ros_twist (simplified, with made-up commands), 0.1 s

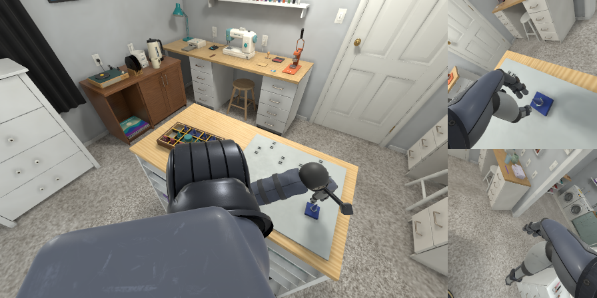R 496 -114 1292, 0 0 -100, 100 0 0, 96, tips 15 -12 123, 21 106 124, 4 106 125, -13 107 122, -28 104 102. L 456 324 954, 0 1 -100, -95 -30 0, 21, tips 15 -28 125, 23 -65 126, 6 -65 125, -10 -40 66, -21 -39 59. Base. Head 79 46. Camera 66 78 1541, 13 68 -72, 98 -19 0

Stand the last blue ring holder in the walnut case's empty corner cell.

right_twist: {linear: {x: 0.000, y: 0.000, z: 0.000}, angular: {x: 0.00, y: 0.00, z: 0.00}}
right_gripper: {position: 0.096}
right_thumb: {thumb_x: 0.000, thumb_y: 0.000, thumb_z: 0.000}
right_index: {index_x: 0.000, index_y: 0.000, index_z: 0.000}
right_middle: {middle_x: 0.000, middle_y: 0.000, middle_z: 0.000}
right_ring: {ring_x: 0.000, ring_y: 0.000, ring_z: 0.000}
right_little: {little_x: 0.000, little_y: 0.000, little_z: 0.000}
left_twist: {linear: {x: 0.013, y: -0.012, z: -0.003}, angular: {x: 0.00, y: 0.00, z: 0.00}}
left_gripper: {position: 0.022}
left_thumb: {thumb_x: 0.000, thumb_y: 0.000, thumb_z: 0.000}
left_index: {index_x: 0.000, index_y: 0.000, index_z: 0.000}
left_middle: {middle_x: 0.000, middle_y: 0.000, middle_z: 0.000}
left_ring: {ring_x: 0.000, ring_y: 0.000, ring_z: 0.000}
left_little: {little_x: 0.000, little_y: 0.000, little_z: 0.000}
cmd_vel: {linear: {x: 0.000, y: 0.000}, angular: {z: 0.00}}
head: {pan: 0.00, tilt: 0.00}
